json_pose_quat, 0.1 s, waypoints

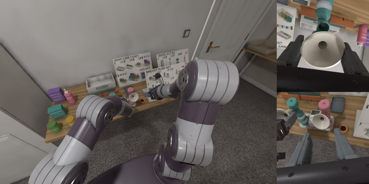R 444 -272 317, 73 26 -64, 34 -94 1, 45. L 542 -73 207, 84 15 -52, -19 98 -1, 74. Base. Camera 17 -33 815, 65 -26 -71, -38 -93 0
{"right": {"position": [0.444, -0.272, 0.317], "rotation": [0.069, -0.891, -0.157, -0.420], "gripper": 0.045}, "left": {"position": [0.542, -0.073, 0.207], "rotation": [0.486, -0.085, 0.869, 0.041], "gripper": 0.074}, "base": [0.000, 0.000, 0.000]}

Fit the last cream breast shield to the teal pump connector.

{"right": {"rotation": [0.073, -0.891, -0.155, -0.419]}, "left": {"position": [0.542, -0.072, 0.205], "rotation": [0.489, -0.080, 0.868, 0.042], "gripper": 0.065}, "base": [0.000, 0.001, 0.000]}
